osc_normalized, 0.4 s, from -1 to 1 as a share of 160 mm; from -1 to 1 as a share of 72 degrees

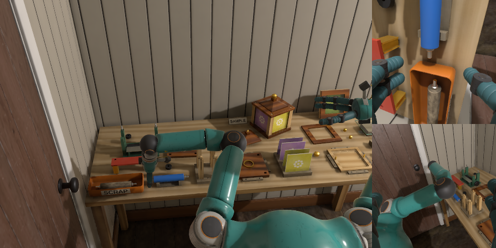R 311 -123 1294, 21 96 -19, 96 -25 -16, 126, tips 0 -75 146, 12 74 147, -12 74 147. L 483 453 885, 32 12 -94, -94 -6 -33, 74, tips 0 46 146, 12 -45 146, -12 -45 146. Base. Camera -557 280 1878, 81 1 -58, -1 -100 -3

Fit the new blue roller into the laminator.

[0.000, 0.000, 0.000, 0.000, 0.000, 0.000, -1.00, 0.000, 0.000, 0.000, 0.000, 0.000, 0.000, 0.000, 0.000, 0.000, -0.019, -0.417, 0.005, -0.034, -0.140, -0.020, -0.19, 0.000, 0.000, 0.000, 0.000, 0.000, 0.000, 0.000, 0.000, 0.000, 0.000, 0.000, 0.000]
